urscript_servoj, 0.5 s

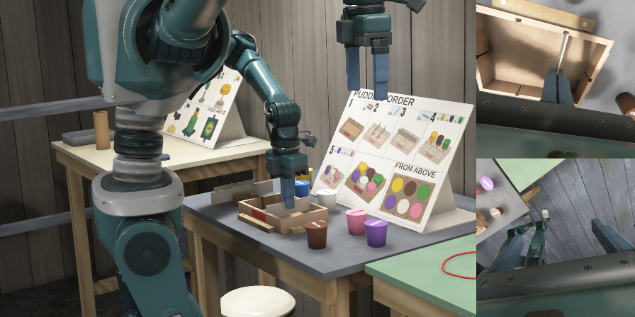R joints -11 114 21 123 -66 85 -142, 340 -339 1174, 0 0 -100, 0 -100 0, 110. L joints 70 39 -112 115 -120 67 -78, 326 140 848, 0 -1 -100, 30 -95 1, 1. Torso joints 500. Base. Camera -132 -1571 1367, 19 96 -22, 98 -21 -6
servoj([-0.1919, 1.9840, 0.3708, 2.1385, -1.1444, 1.4835, -2.4760]) # right
rq_move(0) # right
servoj([1.2225, 0.6846, -1.9500, 2.0003, -2.1030, 1.1656, -1.3543]) # left
rq_move(252) # left
set_torso([0.500])
set_base([0.000, 0.000, 0.0000])

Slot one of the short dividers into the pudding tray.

servoj([1.1975, 0.6720, -1.9585, 1.9682, -2.1239, 1.1448, -1.3565]) # left
rq_move(255) # left
set_base([0.000, 0.000, 0.0003])
